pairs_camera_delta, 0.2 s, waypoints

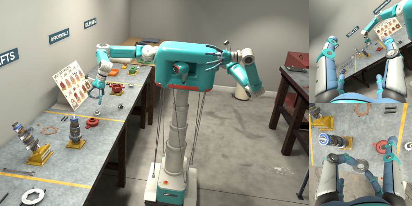R -380 -32 1656, -38 89 24, 69 11 71, 32, tips 0 -22 111, 81 0 120, 0 23 112, -75 0 122. L 295 -249 1468, -99 2 14, 11 -53 84, 126, tips 0 73 123, 73 0 123, 0 -73 123, -73 0 123. Base. Camera 957, 6 -90 -43

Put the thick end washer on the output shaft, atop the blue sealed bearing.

R: position x=+0 y=+0 z=+0 grip=-14 thumb thumb_x=+0 thumb_y=+13 thumb_z=-8 index index_x=+3 index_y=+0 index_z=-3 middle middle_x=+0 middle_y=-20 middle_z=-13 ring ring_x=+0 ring_y=+0 ring_z=+0 | L: position x=+0 y=+0 z=+0 rotation rx=-0.1 ry=+0.0 rz=+0.0 | base forward=+47 left=+0 turn_left=+0.0
